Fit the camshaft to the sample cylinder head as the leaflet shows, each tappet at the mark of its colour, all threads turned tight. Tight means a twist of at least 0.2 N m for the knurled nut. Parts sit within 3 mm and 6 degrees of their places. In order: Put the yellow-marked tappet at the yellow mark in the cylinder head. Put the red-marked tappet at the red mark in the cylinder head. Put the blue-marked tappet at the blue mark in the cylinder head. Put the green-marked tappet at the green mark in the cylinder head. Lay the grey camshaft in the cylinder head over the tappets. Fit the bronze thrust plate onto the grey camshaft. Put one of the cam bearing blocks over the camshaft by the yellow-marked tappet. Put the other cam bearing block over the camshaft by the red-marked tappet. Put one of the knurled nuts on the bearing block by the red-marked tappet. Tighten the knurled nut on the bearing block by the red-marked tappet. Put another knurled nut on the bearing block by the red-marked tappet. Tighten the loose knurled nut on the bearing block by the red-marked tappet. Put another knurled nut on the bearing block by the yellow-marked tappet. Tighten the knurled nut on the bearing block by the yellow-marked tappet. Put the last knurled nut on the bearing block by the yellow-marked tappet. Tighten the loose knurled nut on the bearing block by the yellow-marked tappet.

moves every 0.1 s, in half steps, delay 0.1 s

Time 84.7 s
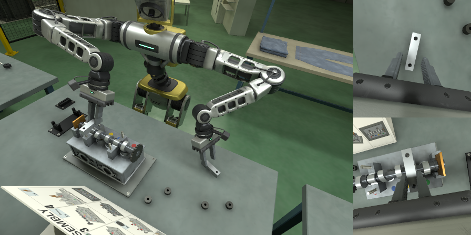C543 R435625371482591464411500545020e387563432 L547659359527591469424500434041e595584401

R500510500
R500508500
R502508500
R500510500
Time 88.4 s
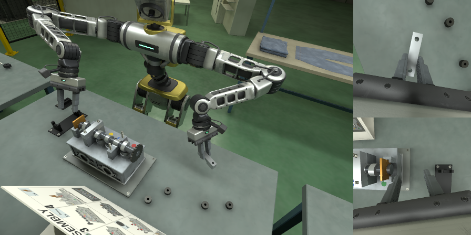C543 R405626387489590459403500525049e363568463 L539647358522591466416500446020e595584401

L405424500500540500500e457468445
L402430499500542500500
L398436499500544500500
L394436498500546502500
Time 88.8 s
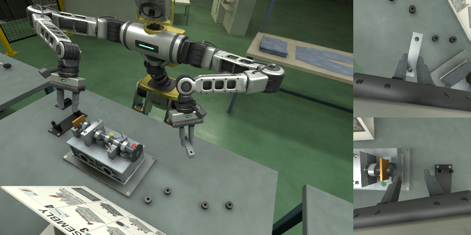C543 R405626387489590459403500525049e363568463 L518630357511591460403501474020e585576389

L391440499500546502500
L391444501500546500500
L388450503500544500500e424456464
L387454502500542502500e421458471
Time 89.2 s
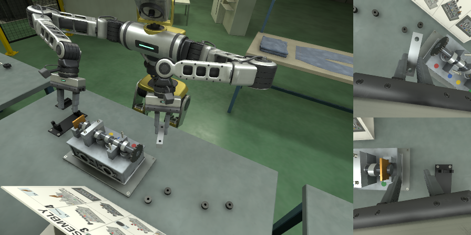C543 R405626387489590459403500525049e363568463 L494617357497591459400501510020e570567378

L385462502500538502500
L385476502500534502500
L397506501500530502500
L418534501500524500500
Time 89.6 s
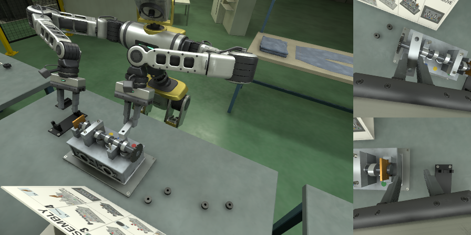C543 R405626387489590459403500525049e363568463 L468611358485591462407501537020e551560371

L453548499500512500500
L486548499500504502500
R500500500 L502530500
L504512499
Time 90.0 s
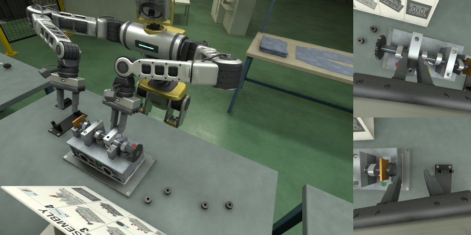C543 R405626387489590459403500525049e363568463 L460620358482591464411500545020e541563368

hold
L500500500
hold
L500502500e498494501
L498506500
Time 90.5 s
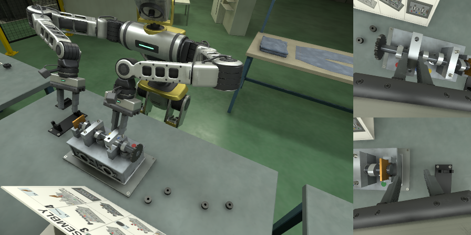C543 R405626387489590459403500525049e363568463 L460621358482591464411500545020e541564368

L498508500
L500510500
L500510500
L500510500
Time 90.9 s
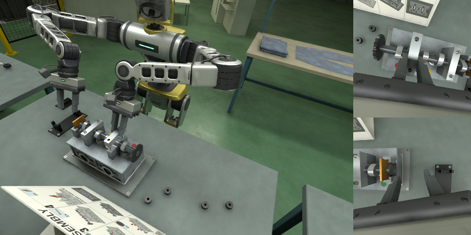C543 R405626387489590459403500525049e363568463 L459622358482591464411500545020e541564368

L502514499
L500512498
L500508498498500500500
L500508498
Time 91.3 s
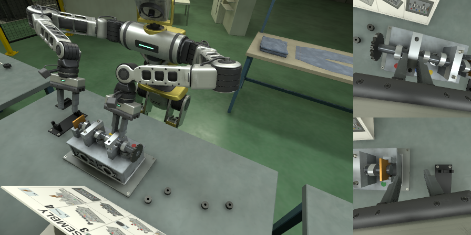C543 R405626387489590459403500525049e363568463 L459625358482591464411500545020e541565368

L500510498
L500512498
L500510498
L502510499
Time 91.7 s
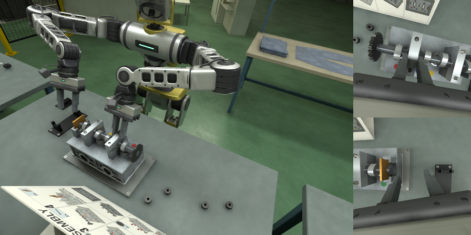C543 R405626387489590459403500525049e363568463 L459627358482591463411500546020e540566367

L502510499
L500510498
L500510498
L500512498
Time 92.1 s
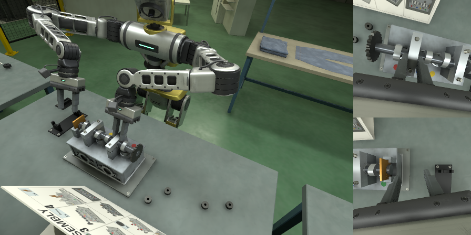C543 R405626387489590459403500525049e363568463 L459629358481591463411500546020e540567367

hold
hold
L500500500500500500500
hold
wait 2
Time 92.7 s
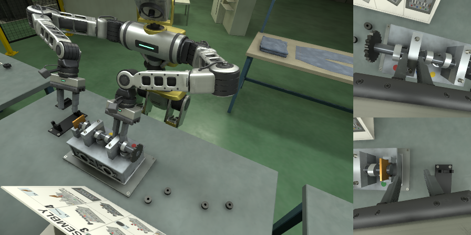C543 R405626387489590459403500525049e363568463 L459630358481591463411500546020e540568367

L500500500500500500510
L500500500500500500507
L500498500
L505476503500498500500
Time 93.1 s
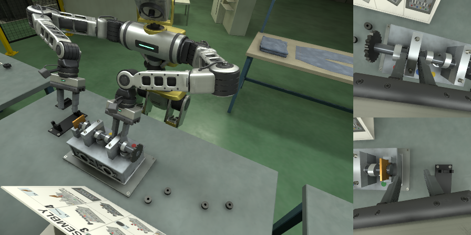C543 R405626387489590459403500525049e363568463 L459630358481591463411500546027e540568367

L515448508500496500500
L546444496501486502500
L579456478505476505505
L601476464506468508500
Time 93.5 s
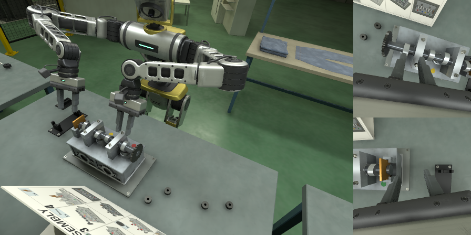C543 R405626387489590459403500525049e363568463 L467620357483591463408498538027e545565369

L606496459506464508507e597516531
L607512457507460506500e590520536
L607518455509456506504e582528538
L607524455511454507500e575530540
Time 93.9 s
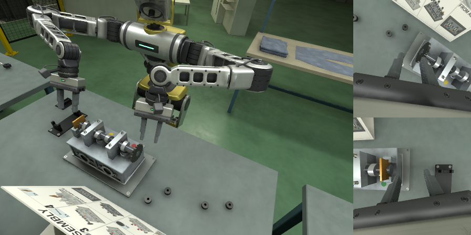C543 R405626387489590459403500525049e363568463 L490620348488592463401491510040e566568375

L605528457513452507503e563528539
L603532456513450507500e554526539
L603536456515450508500
L602538458515450506500
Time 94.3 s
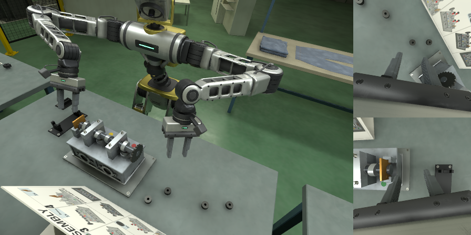C543 R405626387489590459403500525049e363568463 L513626339494595469405486472043e581574385

L602540460518450504500
L598544459518452504500
L596548459518454504503
L594552460518458504500
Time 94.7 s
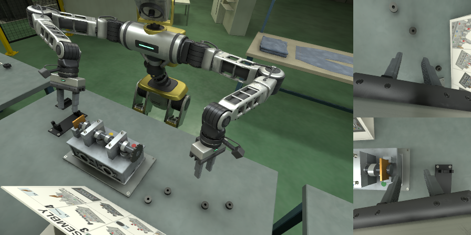C543 R405626387489590459403500525049e363568463 L536636330499598482423488437043e587579390

L591556462516462502500
L584562464514466501500
L578570467514470501500e480506481
L557570476510476500500e476508478
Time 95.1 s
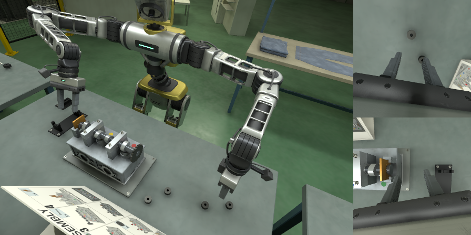C543 R405626387489590459403500525049e363568463 L555649322500600495444496417046e587581389

L532562485506484499500e478510478
L514540493504492501500
L505514497500498500500
hold
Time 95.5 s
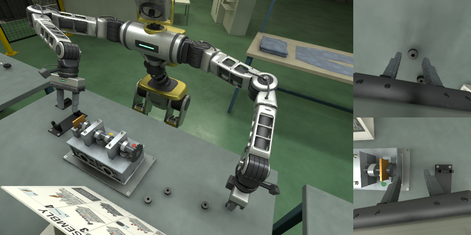C543 R405626387489590459403500525049e363568463 L562661319500600500453500412046e582583385

hold
L499518498
L499536498
L500538500
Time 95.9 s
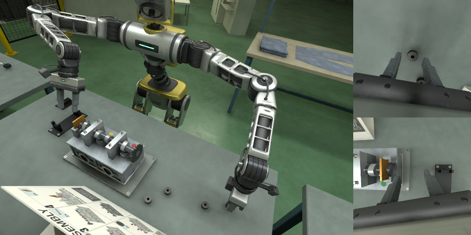C543 R405626387489590459403500525049e363568463 L562663318500600500453500412046e582584384

L500526500500500500460
L500512500500500500460
L500504500500500500463
hold
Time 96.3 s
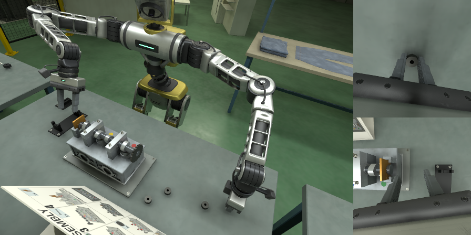C543 R405626387489590459403500525049e363568463 L562668318500600500453500412025e580586383

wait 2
L496474501
L489444502498500500500
L466424506493500503500
L441418515489500504500
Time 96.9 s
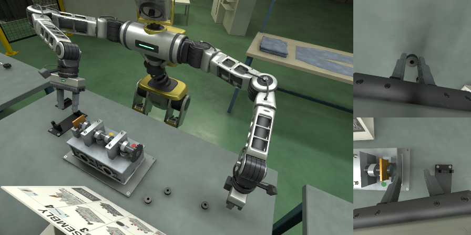C543 R405626387489590459403500525049e363568463 L560660319500600498453499412025e582584385

L424420517485500503500
L413426519478500505500
L407432519474500506500
L403436518471500508500
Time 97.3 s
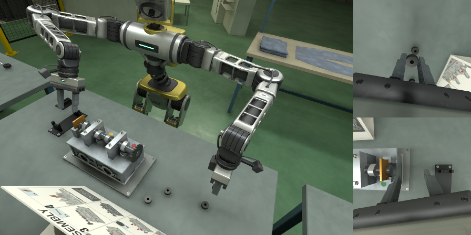C543 R405626387489590459403500525049e363568463 L543643323497599483453484413025e587581389

L401440520471500508500
L398442521476498507500e483482484
L398446523485498505500e468472470
L397450527491500502500e454468460
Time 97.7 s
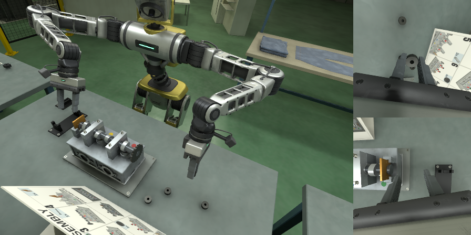C543 R405626387489590459403500525049e363568463 L520629327493593464455465418025e585578388

L398454532502500500500e437468452
L398456534513500499500e422464449
L396460533523500497500e405460449
L395464535528500494500e396460455
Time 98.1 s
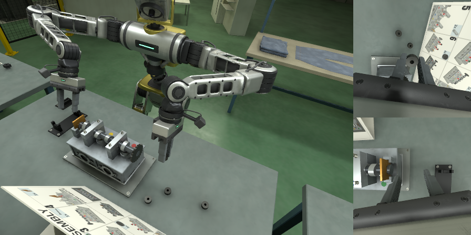C543 R405626387489590459403500525049e363568463 L498619334494594468455469416025e572571378

L394468539530500493500
L392470538530500495500
L390478538526500496500
L395492537519500496500
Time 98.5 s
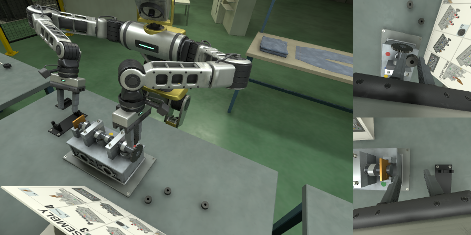C543 R405626387489590459403500525049e363568463 L474612342498600490455491411025e547563369

L408520532513500497500
L429544522508500500500
L462554512504500501500
L491548502
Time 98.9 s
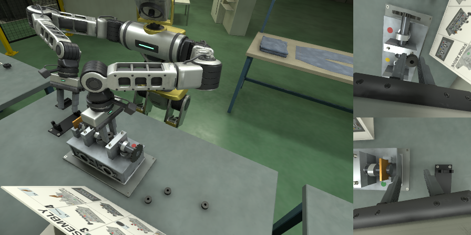C543 R405626387489590459403500525049e363568463 L456618348501600500455500411025e526565367

L502528500
L502510499
hold
L500500500
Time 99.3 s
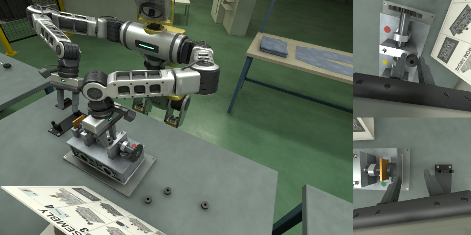C543 R405626387489590459403500525049e363568463 L455623348500600500455500411025e525568367

hold
L500502500
L500506500
L500510500
L500510500
L500510500
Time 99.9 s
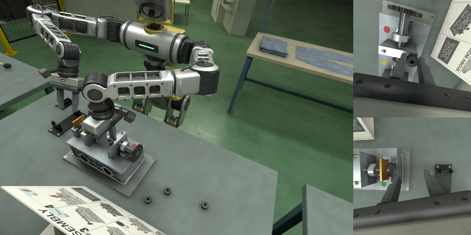C543 R405626387489590459403500525049e363568463 L455624348500600500455500411025e525568367

L500510498
hold
L500500498
hold
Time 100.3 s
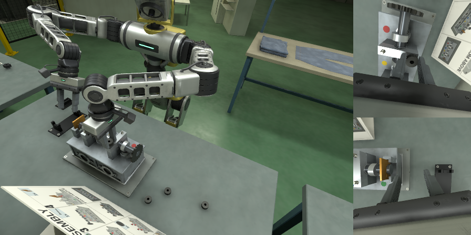C543 R405626387489590459403500525049e363568463 L455625349500600500455500411025e525569366

hold
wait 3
L503500497500540500500
L503500497500580500500
L503500497500600500500
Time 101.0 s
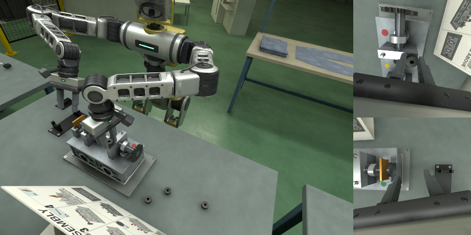C543 R405626387489590459403500525049e363568463 L455625349500600500437500422025e525569366

L503500497500608500500
L503500497498610500500
L503500497498612500500
L503500497500612500500
